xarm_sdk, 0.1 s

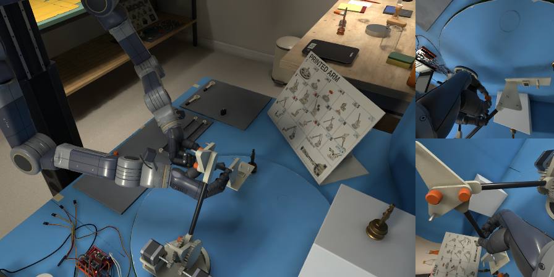R 650 -41 207, 46 89 2, 83 -43 -35, 5, tips 15 35 124, 21 56 125, 4 55 126, -12 50 122, -28 52 109. L 572 5 153, 99 -4 -10, 11 57 81, 3, tips 15 -34 124, 16 -59 126, 7 -46 63, -10 -43 56, -22 -42 51. Base. Camera 901 -576 816, -37 67 -65, 88 48 -1
right.set_servo_cartesian([650.2, -40.6, 206.6, -86.1, -69.5, -31.4])
right.set_gripper_position(48)
right.move_thumb(15.4, 35.3, 124.2)
right.move_index(20.8, 55.9, 125.5)
right.move_middle(4.2, 55.5, 125.7)
right.move_ring(-12.2, 49.6, 121.7)
right.move_little(-27.6, 51.6, 109.1)
left.set_servo_cartesian([571.6, 5.4, 153.5, 97.2, 34.9, 92.0])
left.set_gripper_position(26)
left.move_thumb(15.2, -34.3, 124.4)
left.move_index(15.8, -59.0, 126.3)
left.move_middle(6.6, -45.5, 62.9)
left.move_ring(-10.0, -43.1, 55.8)
left.move_little(-22.0, -42.0, 50.8)
base.move(0.0, 0.0, 0.0)

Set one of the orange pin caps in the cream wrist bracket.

right.set_servo_cartesian([649.8, -40.8, 207.0, -86.0, -69.5, -31.4])
right.set_gripper_position(0)
right.move_thumb(17.1, 51.4, 118.3)
right.move_index(20.1, 46.7, 121.9)
right.move_middle(4.6, 50.4, 123.2)
right.move_ring(-12.2, 50.0, 121.7)
right.move_little(-27.6, 52.0, 109.1)
left.set_servo_cartesian([596.5, 5.4, 157.9, 92.1, 34.3, 88.1])
left.set_gripper_position(0)
left.move_thumb(16.3, -46.2, 121.0)
left.move_index(17.6, -47.1, 122.5)
left.move_middle(6.6, -44.6, 63.3)
left.move_ring(-10.1, -43.3, 55.7)
left.move_little(-21.6, -42.0, 50.7)
